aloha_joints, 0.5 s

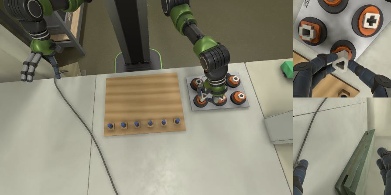R joints 14 -17 139 0 -103 0, 460 -317 255, 82 -21 -53, 51 -13 85, 126, tips 0 -75 146, 12 74 147, -12 74 147. L joints 14 6 95 -10 -65 -163, 539 354 88, -4 -2 -100, 87 49 -5, 18, tips 0 17 144, 12 -17 147, -12 -18 147. Torso joints 645. Base. Camera 771 99 742, -36 -3 -93, 7 100 -6
[0.249, 0.102, 1.659, -0.179, -1.136, -2.851, 0.14, 0.000, 0.017, 0.144, 0.012, -0.017, 0.147, -0.012, -0.018, 0.147, 0.249, -0.300, 2.418, 0.003, -1.798, 0.004, 1.00, 0.000, -0.075, 0.146, 0.012, 0.074, 0.147, -0.012, 0.074, 0.147, 0.645, 0.000, 0.000, 0.000]

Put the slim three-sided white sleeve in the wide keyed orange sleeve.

[0.254, 0.122, 1.611, -0.170, -1.133, -2.850, 0.02, 0.000, 0.007, 0.141, 0.012, -0.007, 0.143, -0.012, -0.009, 0.143, 0.249, -0.300, 2.418, 0.003, -1.797, 0.004, 1.00, 0.000, -0.075, 0.146, 0.012, 0.074, 0.147, -0.012, 0.074, 0.147, 0.645, 0.000, 0.000, 0.000]
